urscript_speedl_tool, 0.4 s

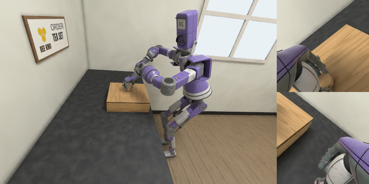R 53 486 1280, 0 100 1, -99 0 -13, 21, tips 15 29 124, 21 65 126, 4 66 125, -12 66 121. L -36 519 977, -1 100 -1, 100 1 5, 27, tips 15 -25 124, 24 -67 126, 6 -67 126, -11 -43 56. Base. Camera 648, 5 49 87, 100 -10 0

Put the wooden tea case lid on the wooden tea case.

speedl(in_tool([0.000, 0.000, 0.000, 0.00, 0.00, 0.00]), a=5) # right
rq_move(198) # right
set_thumb([0.000, 0.000, 0.000]) # right
set_index([0.000, 0.000, 0.000]) # right
set_middle([0.000, 0.000, 0.000]) # right
set_ring([0.000, 0.000, 0.000]) # right
speedl(in_tool([0.002, 0.000, 0.009, 0.00, 0.00, 0.00]), a=5) # left
rq_move(221) # left
set_thumb([0.000, 0.000, 0.000]) # left
set_index([0.000, 0.000, 0.000]) # left
set_middle([0.000, 0.000, 0.000]) # left
set_ring([0.000, 0.000, 0.000]) # left
set_base([0.000, 0.000, 0.000])
